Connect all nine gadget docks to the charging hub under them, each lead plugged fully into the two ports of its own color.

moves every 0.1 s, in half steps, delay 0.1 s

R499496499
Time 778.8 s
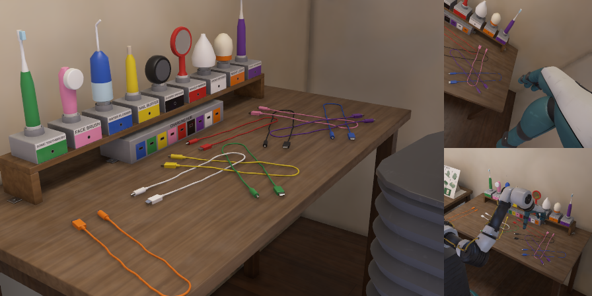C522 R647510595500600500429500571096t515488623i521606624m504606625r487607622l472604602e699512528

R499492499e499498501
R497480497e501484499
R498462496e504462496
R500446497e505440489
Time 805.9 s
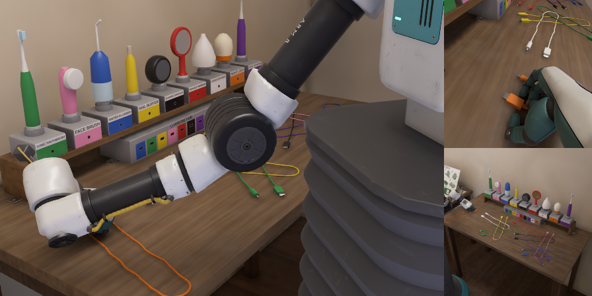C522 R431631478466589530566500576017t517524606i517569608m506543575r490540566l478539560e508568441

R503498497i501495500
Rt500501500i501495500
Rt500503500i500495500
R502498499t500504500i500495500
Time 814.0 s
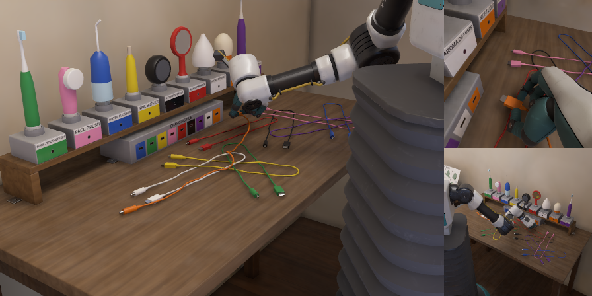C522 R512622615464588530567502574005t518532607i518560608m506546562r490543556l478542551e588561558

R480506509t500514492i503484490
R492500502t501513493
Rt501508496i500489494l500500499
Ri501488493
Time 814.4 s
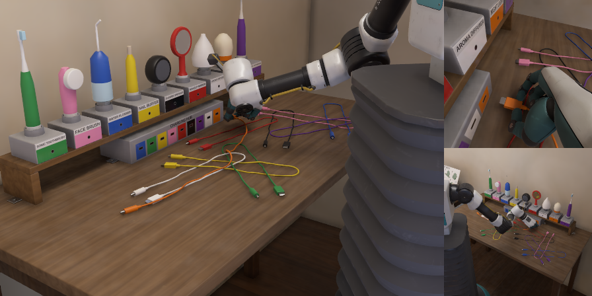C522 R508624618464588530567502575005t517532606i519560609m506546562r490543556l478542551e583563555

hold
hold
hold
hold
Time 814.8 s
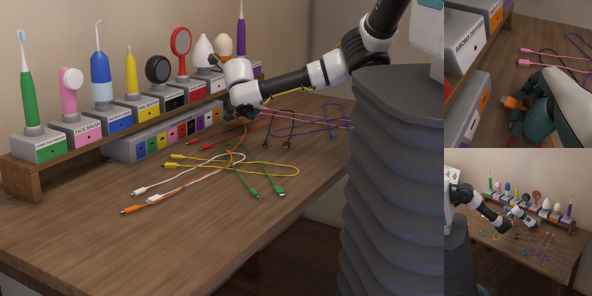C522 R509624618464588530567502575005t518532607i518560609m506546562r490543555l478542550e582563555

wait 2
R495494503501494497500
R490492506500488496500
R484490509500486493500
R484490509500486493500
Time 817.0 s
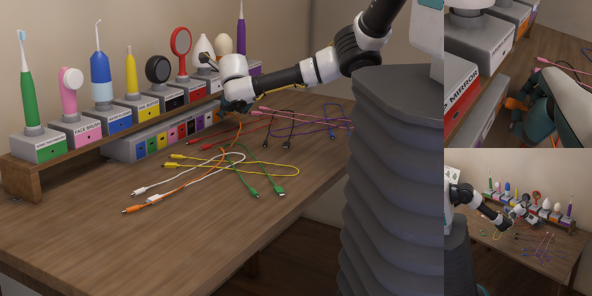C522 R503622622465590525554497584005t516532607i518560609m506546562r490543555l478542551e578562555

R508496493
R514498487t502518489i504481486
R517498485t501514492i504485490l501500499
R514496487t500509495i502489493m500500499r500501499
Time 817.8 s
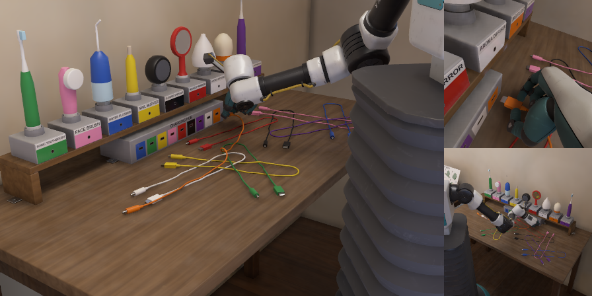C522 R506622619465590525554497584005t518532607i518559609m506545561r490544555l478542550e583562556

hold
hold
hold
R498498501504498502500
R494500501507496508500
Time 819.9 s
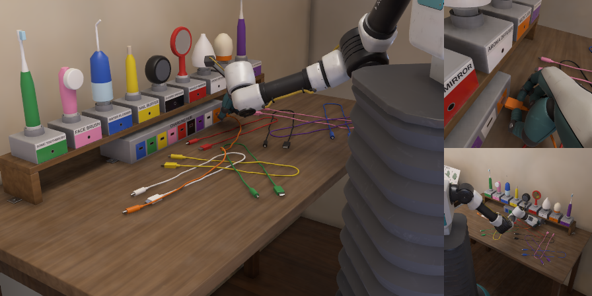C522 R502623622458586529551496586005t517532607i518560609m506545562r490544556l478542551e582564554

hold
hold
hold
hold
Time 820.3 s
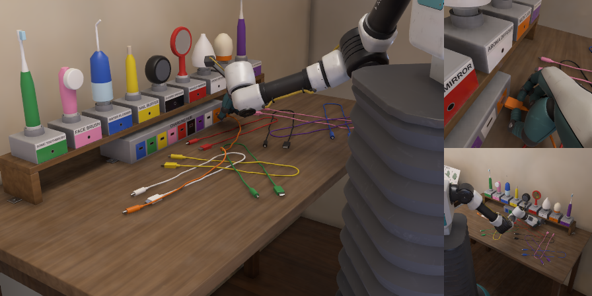C522 R502623622458586529551496586005t518532607i518560609m506545562r490544556l478542551e582564554

R494494501t503523485i506476482m500500501
R490494503t504526481i507473478
R487494505t504527481
R484494505
R482494506t504527481
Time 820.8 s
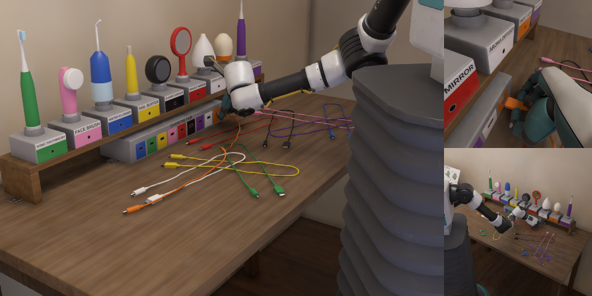C522 R502623622458586529551496586005t517533607i518560609m506545563r490544556l478542551e580564554

R482496506
hold
R486494504501498502500
hold
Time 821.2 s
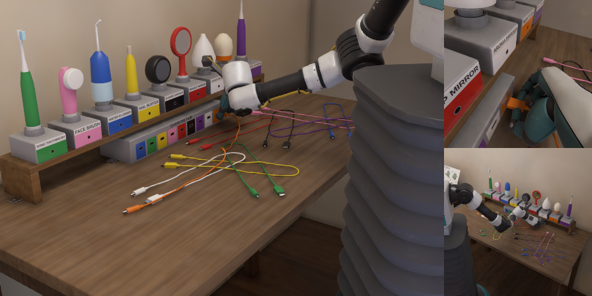C522 R501624623458586529551496586004t516533607i518560608m506545563r490544556l478542551e578564553

hold
hold
Rt506526482i507474479
R493492500t503513493i503485492
R495492499500500500500t500499500i500499500
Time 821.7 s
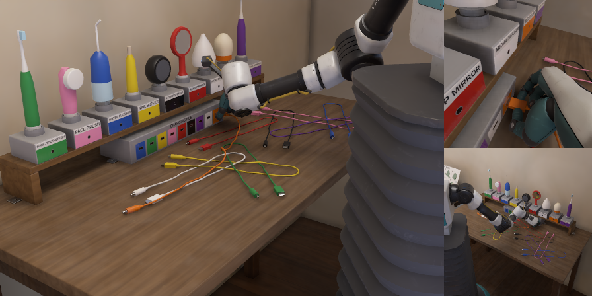C522 R500624623458586529551496586004t516533607i518560608m506545563r490544556l478542551e578564553

R497494499t500497500i500502500
R499496498t500495501i499504500
R501498497t500495500i499504500
R504498495i500503500
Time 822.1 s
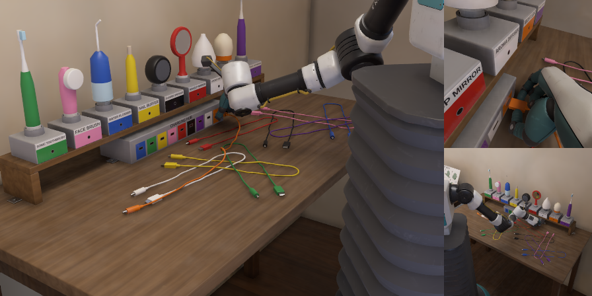C522 R500624623458586529551496586009t515530607i518563609m506545563r490544556l478542551e579564554

R508498493498504501500t501500499i500502499m500499504r500498503l501498502
R515498489498506501500m500498507r500499503l500499502
R520500483495510503500m500498508r500498506l500499504
R525502479493514504500t501500500m500500506r500499503l500499503
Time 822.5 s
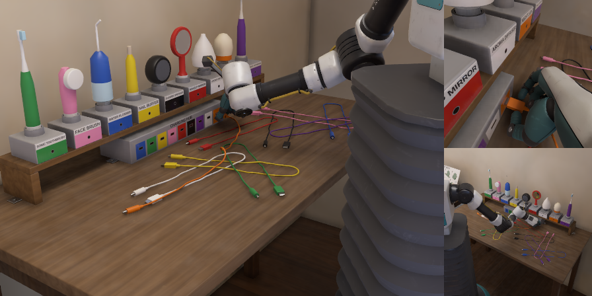C522 R502624622458586529553497585011t516528606i518565608m506543566r490542558l478541552e580564554

R518498483t501500500m500501504r500497504l501497504
R508498491m500501503r500499505l501498503
Rl501499503
Rr500500502
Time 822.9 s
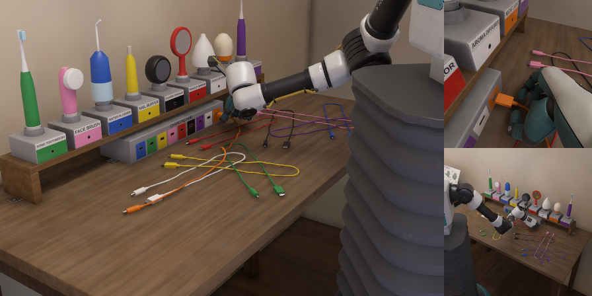C522 R505625619458586529558500582011t517529606i518565608m506543573r490540564l478538557e583564555

Rr500500501
Rl500501501
hold
R500500500
R501502502t500505500i500495500
R501502502
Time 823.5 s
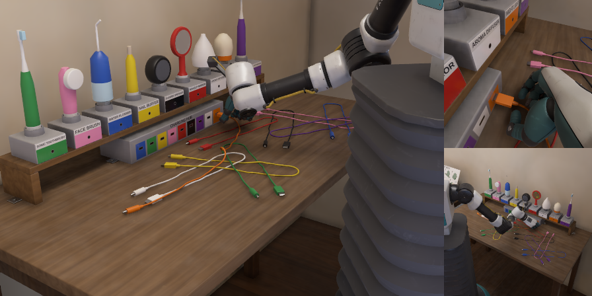C522 R505625620459586529558500582011t517529606i518565608m506543574r490540566l479539559e583564554

R501500502i500495500
Ri501495500
Ri501495500
Rt501501500i501495500
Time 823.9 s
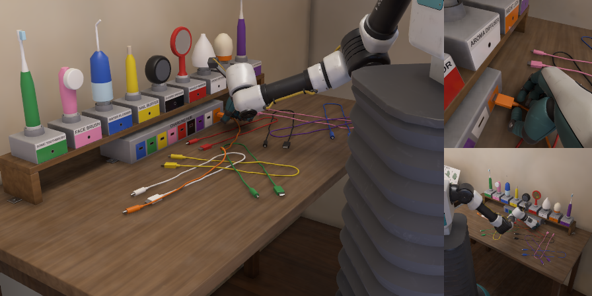C522 R505626620458586529558500582002t517534606i519558608m506543574r490540566l479539559e582564554

Rt500503500i500495500
R497498499t500503500i500495500
R496496500t500503500i500496500
R496496500t500499500i501495499
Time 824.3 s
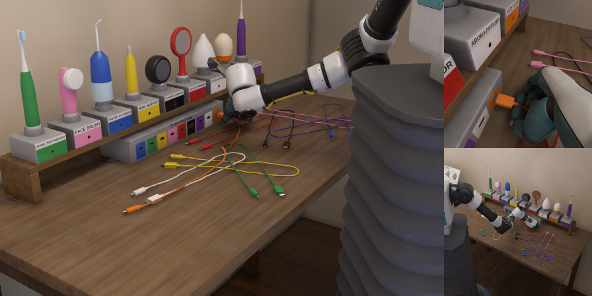C522 R505626621459586529558500582000t517536607i519553609m506543574r490540566l479539559e582564554

R494496501t501501499i501497498
Rt501505497i501494496m500500497r500500497l500500498
R495494499500500500500t501509496i501492495l501500497
Rt502510496i502491495m500500497r500500497
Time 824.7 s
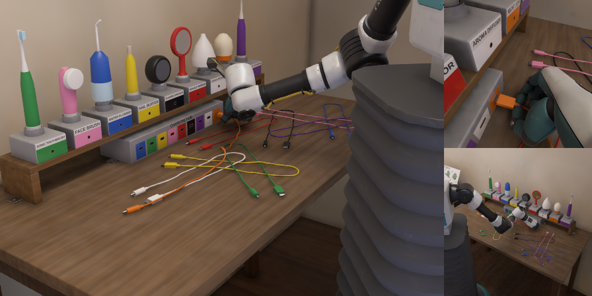C522 R505626621459586529558500582000t517536606i519552608m506544572r490540565l478539558e581564554

Rt502509496i502491495m500500497r500500497l501501498
Rm500500497r500500497l501500498
R493494500t502512494i503489493m500500497l500500498
R489492502i503488492m500500497r500500497l500500498
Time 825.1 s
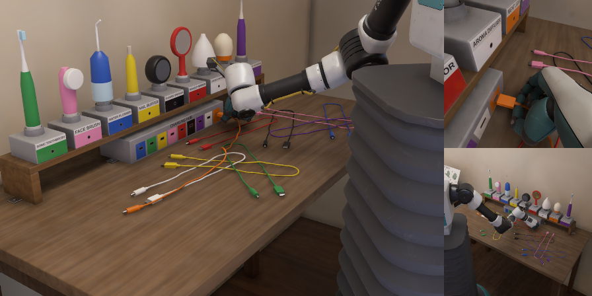C522 R505626621459586529558500581000t517537605i519551607m507544568r490540561l479540555e581564554

R485492502m500500497l500500498
R481490504t502512494m500500497r500501497l500501498
R479490503
Rm500501498l500501498
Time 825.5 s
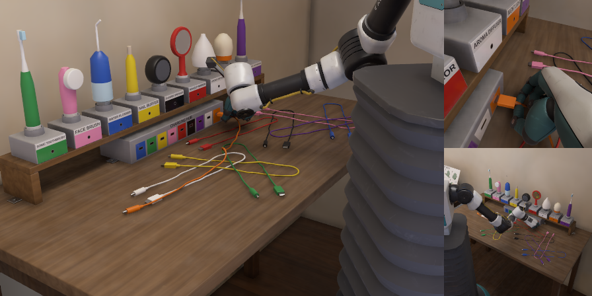C522 R505626621459587529559500581000t516539605i519552607m507544565r490540558l479540553e580564553

R480492502m500501498r499501499
hold
hold
R485492497t503512493i503486491r500501499l500501500
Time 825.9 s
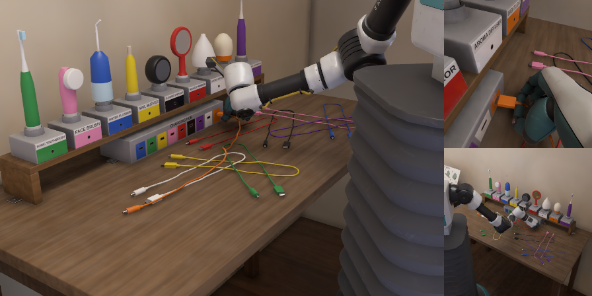C522 R505626621459586530559500581000t516539604i519552607m507545563r490541557l478541551e579564553

R488494495t503513493i503485490
Rt503514492r500501499
Rt503513493i503485490r500501499
R490494499t503514492i503485490
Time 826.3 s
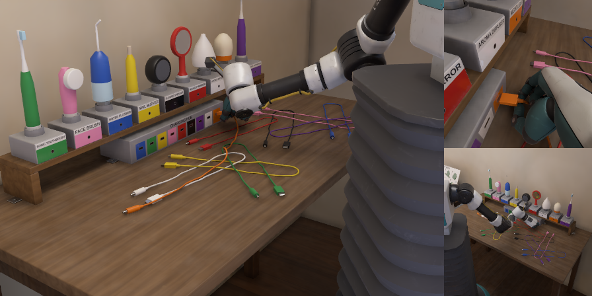C522 R503626621459586529558500582000t517541604i520549607m507545562r490542556l478542551e579564553

R491494501
Rt503515491i503485489
Rt503516490
hold
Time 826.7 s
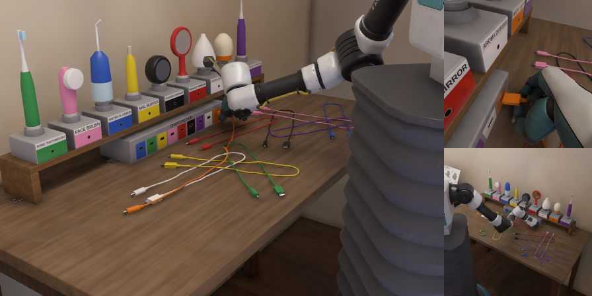C522 R502625621459586529558500582000t516540605i520549607m507545562r490543556l478542551e579564553

hold
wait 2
Rt503513492i503488490m500500501r500500501
R499496498t502503497i500500496m500499506r500499502l501498503
Rt501493501i498512500m500499509r500498506l500499505
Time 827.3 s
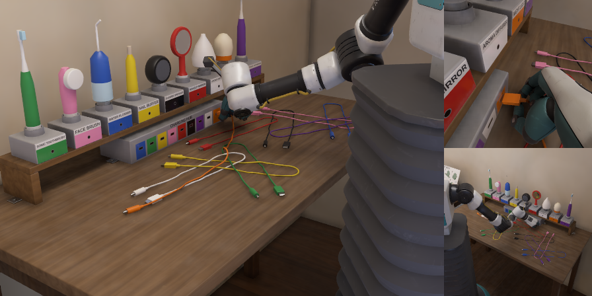C522 R502625621459586529558500582000t516540605i520549607m507545562r490543556l478542551e579564553

R501496497t501488503i498516501m500499510r500498509l501498507
Rt501488504m499500508
R502494499t500493501i499509500m499500507l501499503
R503494498l500500502
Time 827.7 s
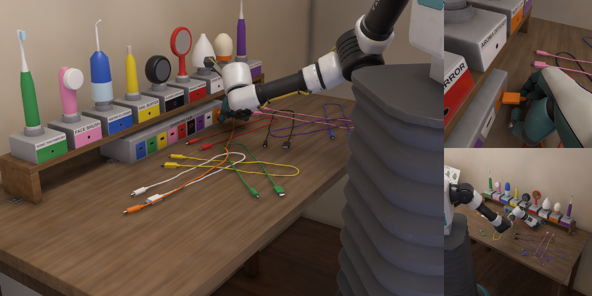C522 R503625621459586529558500582009t517530608i518564608m506543573r490540565l479539558e579564553

R504494495t500500499m500501504l500500501
R509494492i500499500
R513494490m500501501
R510494490
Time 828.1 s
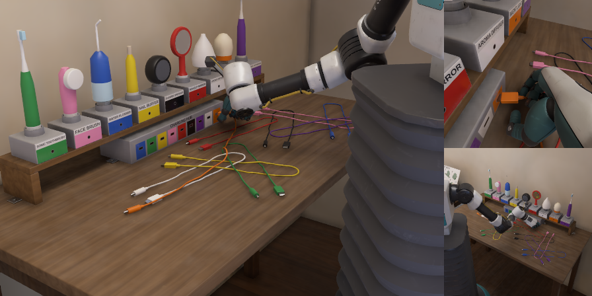C522 R504625620459586529558500582011t517529607i517567607m506544577r490540566l479539559e582564554

Ri500499500m500500498
R501496497i500499500
Rm500500498
Ri500499500
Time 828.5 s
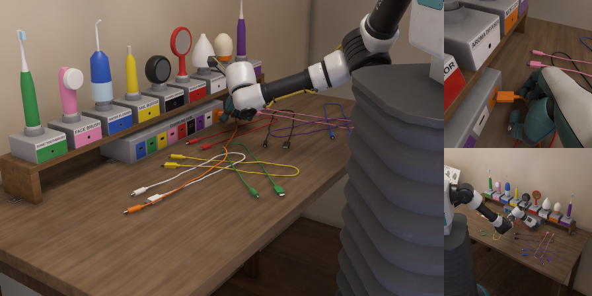C522 R505625619459586529558500582011t517529607i518566608m506544575r490540566l479539559e583564555

R502494503i500499500
R506490510
R508490514t500504500i500495500
R509492511t500505500
R506494506i500495500
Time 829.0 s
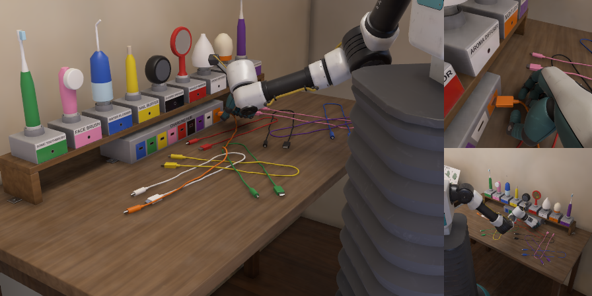C522 R506624621459586529558500582009t517529607i518564608m506544574r490540566l479539559e584562556

Ri501495500
Rt500496500i501495500
Rt500496500i501495500
R499496498i500495500
